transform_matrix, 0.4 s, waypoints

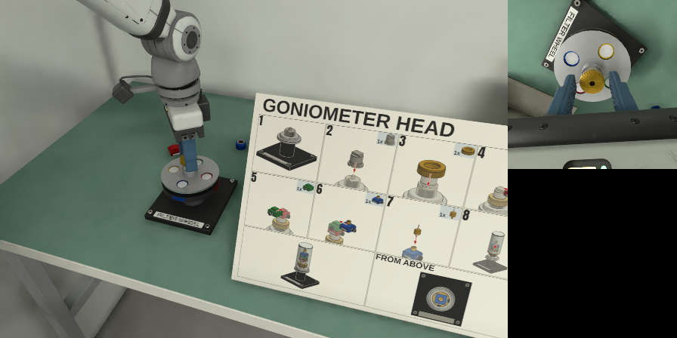R 542 -141 112, -1 0 -100, 81 59 -1, 41. Base. Camera 54 -404 527, 75 21 -63, 27 -96 0
matrix: -0.593 0.805 -0.007 0.542 0.805 0.593 -0.002 -0.141 0.003 -0.007 -1.000 0.112; gripper: 0.041
base: 0.000 0.000 0.000

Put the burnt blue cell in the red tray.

matrix: -0.680 0.733 0.001 0.550 0.733 0.680 0.001 -0.140 0.000 0.001 -1.000 0.129; gripper: 0.036
